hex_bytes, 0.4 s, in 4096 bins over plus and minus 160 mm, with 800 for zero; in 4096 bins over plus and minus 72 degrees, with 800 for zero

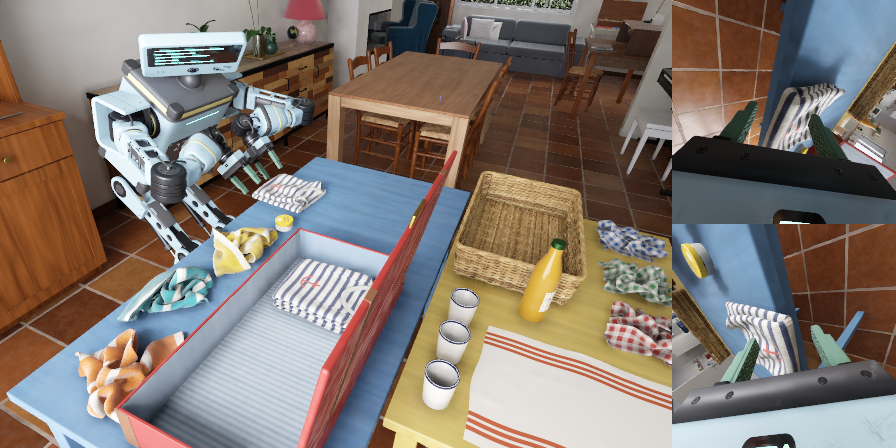R -274 703 1334, 67 72 -21, -64 69 34, 73. L -212 701 1455, 58 71 -40, 66 -70 -27, 72. Base. Camera 740, 2 54 84, 100 -4 0

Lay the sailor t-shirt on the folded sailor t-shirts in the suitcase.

8187BF90983A8037F856180D82E9087C68017F3580800800800
